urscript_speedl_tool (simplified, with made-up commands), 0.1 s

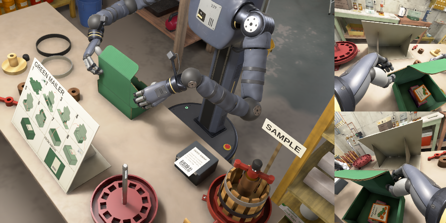R -176 989 1148, 58 58 -57, -70 -1 -72, 1, tips 16 40 123, 21 56 124, 4 56 123, -12 57 121, -27 57 109. L -12 952 982, -50 70 50, 71 0 71, 13, tips 16 -35 122, 21 -62 125, 4 -64 125, -12 -65 122, -27 -67 109. Base. Camera 1140, 7 73 68, 100 -10 0

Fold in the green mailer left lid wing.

right: speedl(in_tool([0.000, 0.000, 0.000, 0.00, 0.00, 0.00]), a=5)
right: rq_move(255)
right: set_thumb([0.000, 0.000, 0.000])
right: set_index([0.000, 0.000, 0.000])
right: set_middle([0.004, -0.008, -0.012])
right: set_ring([0.000, 0.000, 0.000])
right: set_little([0.000, 0.000, 0.000])
left: speedl(in_tool([0.000, 0.000, 0.000, 0.00, 0.00, 0.00]), a=5)
left: rq_move(211)
left: set_thumb([-0.002, 0.002, 0.010])
left: set_index([0.000, 0.015, 0.003])
left: set_middle([0.000, 0.019, 0.006])
left: set_ring([0.000, 0.000, 0.000])
left: set_little([0.000, 0.000, 0.000])
set_base([0.000, 0.000, 0.00])
